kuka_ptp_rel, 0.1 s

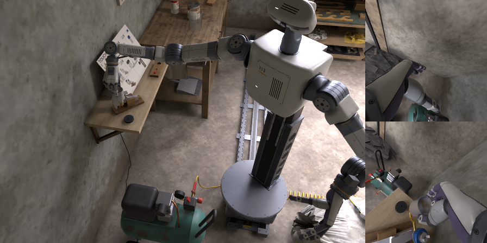R joints 52 55 -3 37 71 -96 -81, 531 -635 207, 0 -1 -100, 69 72 -1, 30, tips 15 15 124, 15 77 126, 6 43 69, -10 40 61, -21 40 55. L joints -4 55 33 125 -118 82 -73, 493 411 351, 61 -64 -47, -45 -76 46, 96, tips 15 12 123, 21 -106 124, 4 -106 125, -13 -107 122, -28 -104 102. Torso joints 812. Base. Camera 984 483 1215, -42 -53 -74, -76 65 -3

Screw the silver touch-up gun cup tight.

R: PTP_REL {A1 -7.05, A2 0.63, A3 3.73, A4 7.71, A5 -0.80, A6 4.90, A7 11.57}
R: GRIP(15.3)
L: PTP_REL {A1 0.00, A2 0.00, A3 -0.02, A4 -0.08, A5 0.01, A6 -0.04, A7 -0.06}
